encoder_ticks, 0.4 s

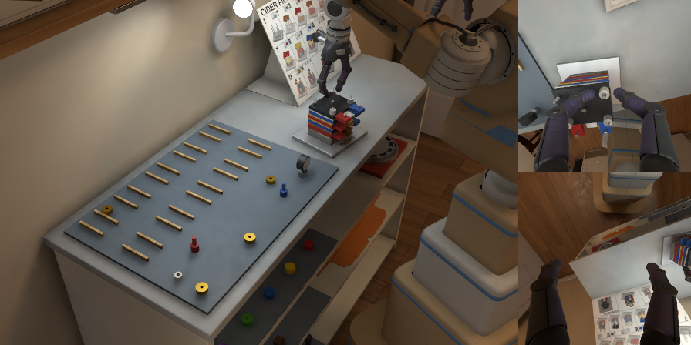R joints 132 10 -115 96 -69 38 84, 387 -134 267, 0 0 -100, 0 100 0, 126, tips 0 -74 146, 0 74 147. L joints 108 10 -122 76 -66 23 -105, 464 177 120, 0 0 -100, 17 -99 0, 27, tips 0 22 146, 0 -22 146. Torso joints 503. Base. Camera -536 1043 871, 66 -42 -62, -54 -84 0
3552,2161,734,3137,1266,2484,3002,126,0,-74,146,0,74,147,3277,2161,661,2907,1301,2308,859,27,0,22,146,0,-22,146,503,0,0,2048

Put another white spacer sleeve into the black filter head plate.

3552,2161,735,3138,1266,2484,3003,126,0,-74,146,0,74,147,3309,2185,673,2939,1281,2320,864,31,0,22,146,0,-25,147,503,0,0,2048
